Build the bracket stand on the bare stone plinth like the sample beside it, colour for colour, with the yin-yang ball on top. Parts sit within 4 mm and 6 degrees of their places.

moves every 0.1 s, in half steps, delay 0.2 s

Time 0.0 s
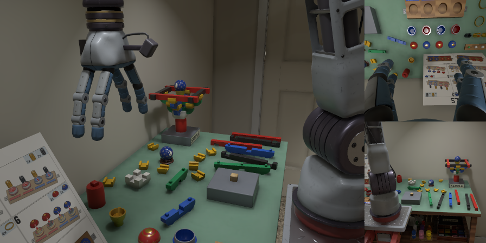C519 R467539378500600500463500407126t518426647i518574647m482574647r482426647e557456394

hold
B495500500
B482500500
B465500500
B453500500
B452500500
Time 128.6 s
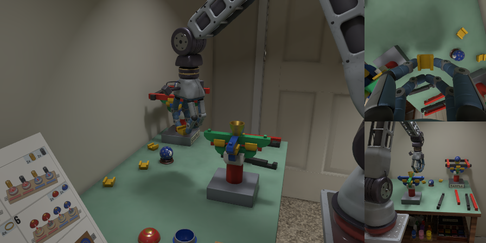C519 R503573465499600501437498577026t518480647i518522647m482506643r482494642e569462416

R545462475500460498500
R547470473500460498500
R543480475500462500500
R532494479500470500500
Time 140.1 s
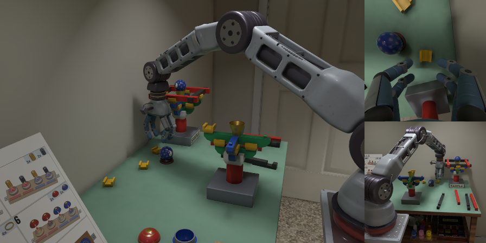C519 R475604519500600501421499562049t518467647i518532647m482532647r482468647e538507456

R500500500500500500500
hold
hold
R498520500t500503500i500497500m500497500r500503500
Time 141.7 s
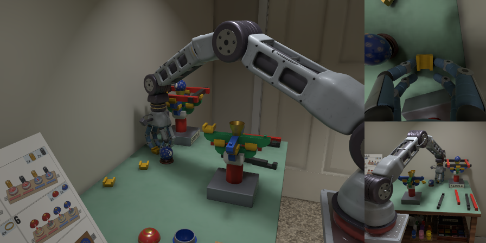C519 R475614519500600500424500565031t518477647i518525646m482524646r482476646e536513458

Rt500506497i500491496m500494497r500506497
Rt500511494i500481492m500487494r500513494
Rt500516493i500476490m500482491r500519491
Ri500478492m500486494r500514494
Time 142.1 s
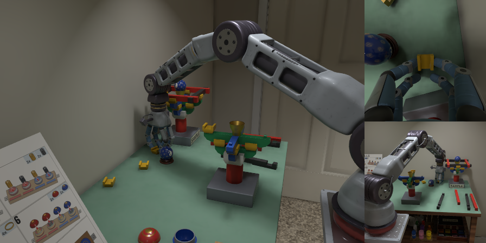C519 R475614519500600500424500565028t518479647i518523646m482516645r482484645e536513458

Rt500517494i500476492m500491497r500509497
Rm500493498r500507498
Ri500476491
hold
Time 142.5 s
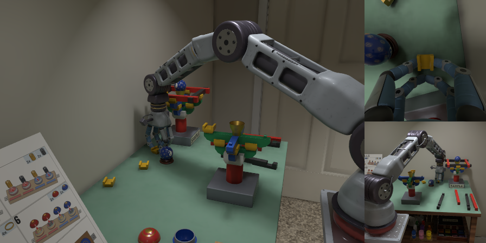C519 R475615519500600500424500565026t518480646i518522646m482506641r482494641e536513458

R500488500
R500468500
R505440492500504500500
R512416481500514500500
R522402462500524500500
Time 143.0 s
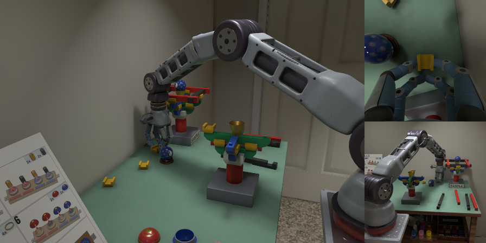C519 R475612519500600500424500565026t518480646i518522646m482506642r482494642e536511458

R534406443500528500500
R542414428500530500500
R547422421500532500500
R549430417498532500500
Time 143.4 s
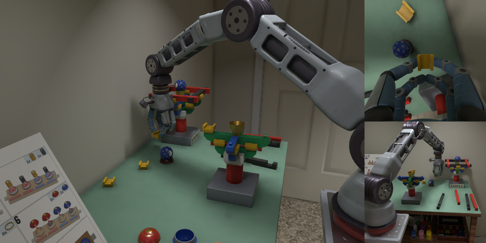C519 R479595512499600501433499574026t518480646i518522646m482506642r482494642e542497450

R552434413498532500500
R554438411498532500500
R554440411498532498500
R554444411498532498500
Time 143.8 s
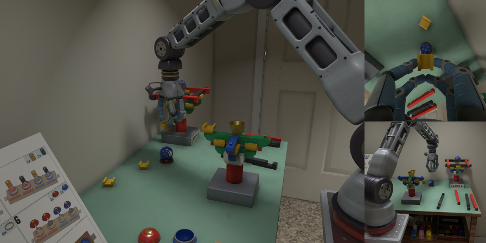C519 R489580496499600501451499587026t518480646i518522646m482506642r482494642e552478437

R554446407498532500500
R557448406500532500500
R557452406500532500500
R557456404498532498500
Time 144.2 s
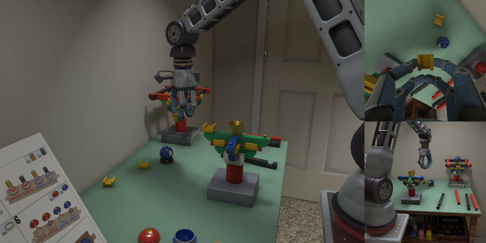C519 R500569478499600501472499596026t518480646i518522646m482506642r482494642e565465422

R559460404498532500500
R559464402498530500500
R559468402498530500500
R559476400498532498500
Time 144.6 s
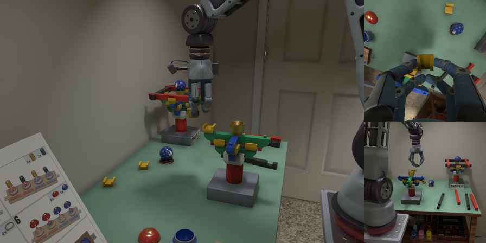C519 R510561461499600501491499600026t518480646i518522646m482506642r482494642e580457407

R559486398498532500500
R559504402500532500500
R554528409498530500500
R542546432498526500500
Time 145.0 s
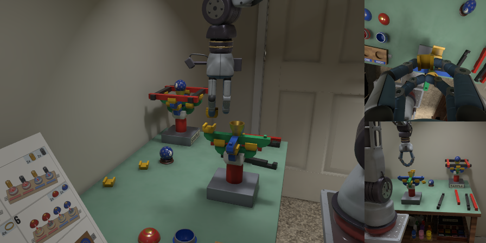C519 R522555441499600501513499599026t518480646i518522646m482506642r482494642e597453393

R524550460498520500500
R510538485500514500500
R502520496
hold
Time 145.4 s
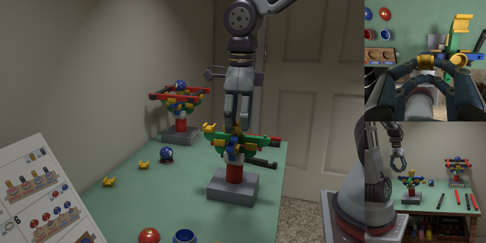C519 R532562424499600501533500594026t518480646i518522646m482506642r482494642e606453388

hold
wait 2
R498510500500500498500
R498520500502498498500
R498524500
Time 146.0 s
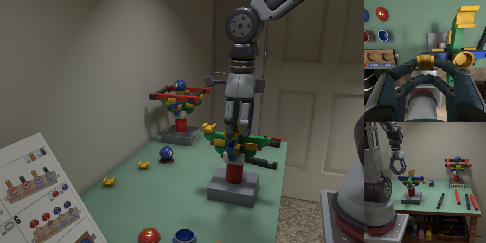C519 R532565424499600501536500593026t518480646i518522646m482506642r482494642e606453389

R500518500
R500512500
hold
hold
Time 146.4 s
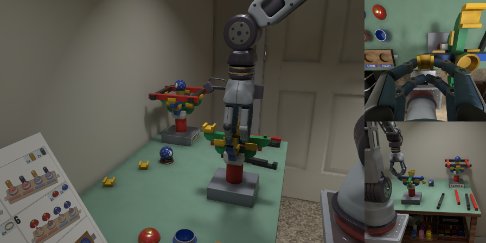C519 R532568424500600502535498594026t518480646i518522646m482506642r482494642e603453390

hold
Rt500508497i500487496m500496498r500504498
Rt501500500i500499500m500499500r500501500
Rt500499500i500501500m500501500r500499500
hold
Rt499500500i500501500m500501500r500499500
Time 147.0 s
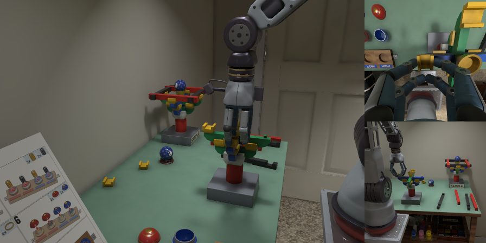C519 R532569424500600502535498594028t519479647i518523647m482507642r482494642e602453390

Rt500499500m500501500r500499500
Rt500495500i500504500m500505501r500495501
Rt500490500i500509500m500516503r500484503
Rt500492500i500508500m500518504r500481504
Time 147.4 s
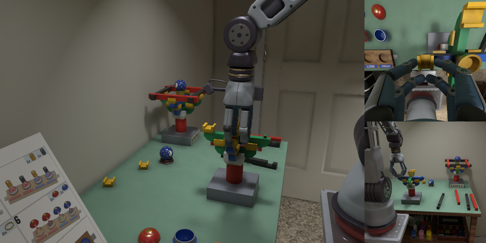C519 R532569424500600502535498594031t518478647i518525647m482508642r482492642e602453390

Rt500496500i500504500m500516503r500484503
Rm500510502r500490502
Rt500501500i500498500
hold
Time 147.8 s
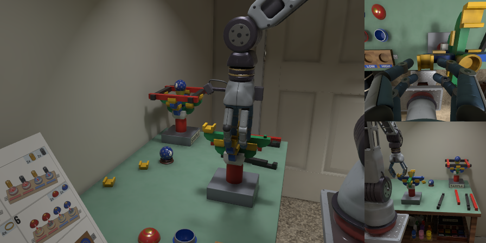C519 R532569424500600502535498594047t518469647i518532647m482526646r482474646e602453390

Rr500498500
Rm500501500
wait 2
R500484500
R496466504500504500500t500499500i500501500m500502500r500498500
R478454520500512500500t500498500i500502500m500503500
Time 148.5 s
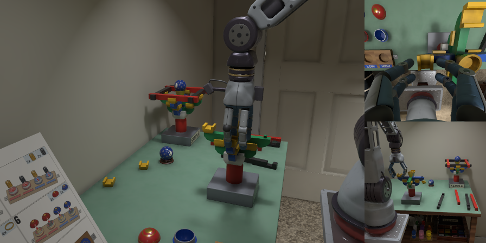C519 R532569424500600502535498594044t518470647i518530647m482530647r482470647e602453390

R453456539500524500500r500498500
R432466555498530500500
R421480564500534500500
R414494571500534500500
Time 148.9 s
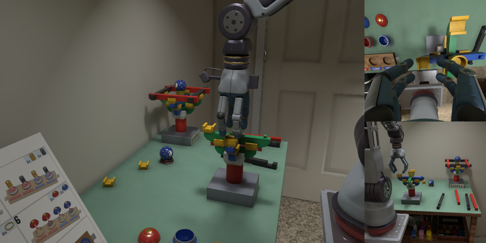C519 R529562426500600502540498592046t518469647i518531647m482531647r482469647e602453391

R412502571500534500500
R414510571500534502500
R414516569500534502500
R416522569502534502500
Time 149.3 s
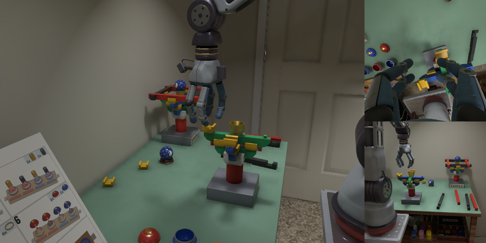C519 R511559441500600501562499578048t518468647i518532647m482532647r482468647e585455400

R416526569502534500500
R418532567500536500500
R418540565500536502500
R423548562500534502500
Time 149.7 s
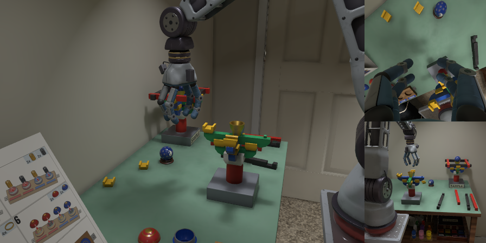C519 R494563455500600501579499561048t518468647i518532647m482532647r482468647e568461411

R425554560502534502500
R429564559502534502500
R434572553500534502500
R443582546500534500500
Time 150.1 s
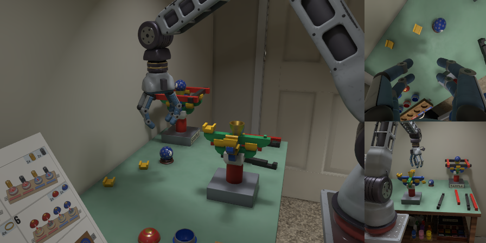C519 R478572468500600500592500540048t518468647i518532647m482532647r482468647e552471422

R451590539500534500500
R465596528502532502500
R476594519502530502500
R487578509500524502500
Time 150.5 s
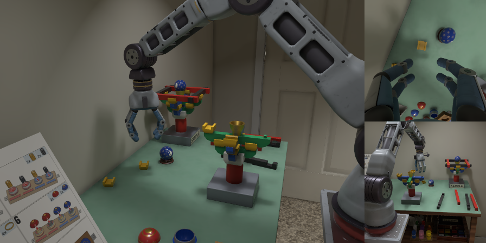C519 R466587477501600500599499517048t518468647i518532647m482532647r482468647e538485431

R493556505500518500500
R500528502
hold
hold
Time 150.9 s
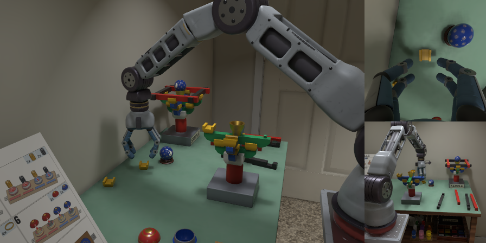C519 R463603480500600500600500500048t518468647i518532647m482532647r482468647e532494436

hold
R500520500t500502500i500498500m500498500r500502500
R500540500i500496499m500497499r500503499
R500552500t500507498i500490498m500491498r500509498
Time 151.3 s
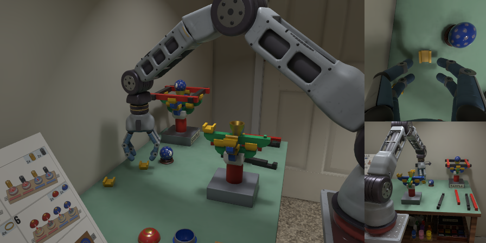C519 R463605480500600500600500499048t518468647i518532647m482532647r482468647e532495436

R500544500t500501500i500499500m500499500r500501500
R500530500m500500501
Rm500503501
hold
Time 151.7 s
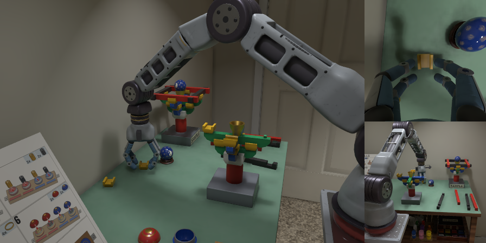C519 R463614480500600500600500499038t518472646i518527646m482527646r482473646e529499437

Rt500502500i500498500m500499500r500501500
Rt500505500i500494500m500495500r500505500
Rt500509500i500491500m500491500r500509500
Rt500511500i500489500m500489500r500511500
Rt500511500i500488500m500488500r500512500
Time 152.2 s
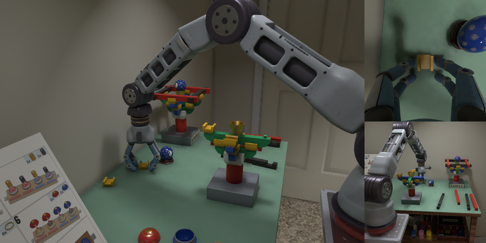C519 R463615480500600500600500499036t518474647i518526647m482527646r482473646e529499438

Rt500503499i500495498m500497499r500503499
Rt500508496i500486494m500492496r500508496
Rt500514493i500477489m500486492r500514492
Rt500516493i500477490m500484492r500516492
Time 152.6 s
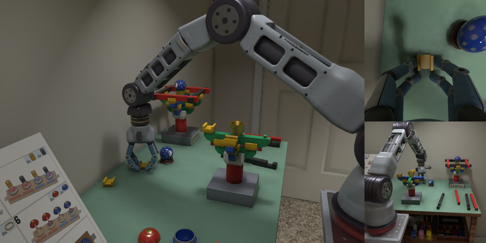C519 R463614480500600500600500499028t518478648i518522648m482517646r482483646e529499438

Rt500519493i500476491m500487495r500513495
Rm500493498r500507498
hold
Rt500517494
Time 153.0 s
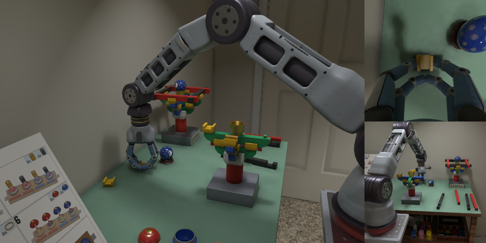C519 R463615480500600500600500499026t518479646i518521646m482506641r482494641e529499438

hold
R500490500
R500470500
R502440498500502500500
R504414496500506500500
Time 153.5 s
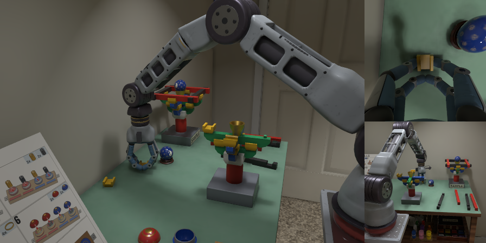C519 R463615480500600500600500499026t518479646i518521646m482506641r482494641e529499438

R515398492500508500500
R528392485500508500500
R543396479500508500500
R553404472500508500500
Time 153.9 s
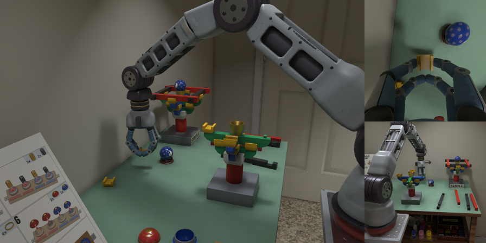C519 R464602480500600500600500496026t518479647i518521646m482506641r482494641e534491434

R564414465500508500500
R573420460500510500500
R581430459498510500500
R585438457498510498500
